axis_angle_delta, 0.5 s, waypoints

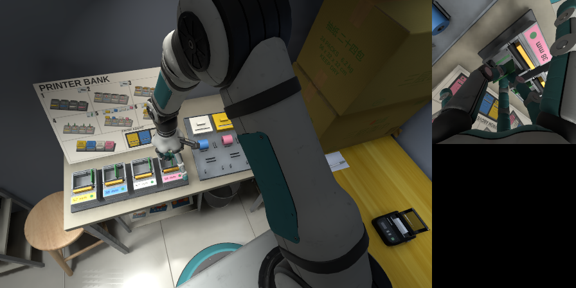R 561 47 86, -1 -1 -100, 23 97 -1, 2, tips 0 -7 147, 102 -33 138, 6 7 148, -7 8 148, -107 -35 135. Base. Camera 148 174 815, 44 -34 -83, -49 -87 10

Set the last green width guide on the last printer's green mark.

position: 0.1 0.0 -1.1; gripper: 0.0; thumb: 0.0 0.5 -0.2; index: 0.0 0.0 0.0; middle: -0.4 -0.5 -0.3; ring: 0.4 -0.4 -0.3; little: -0.1 0.0 -0.1
base: 0.0 0.0 0.0
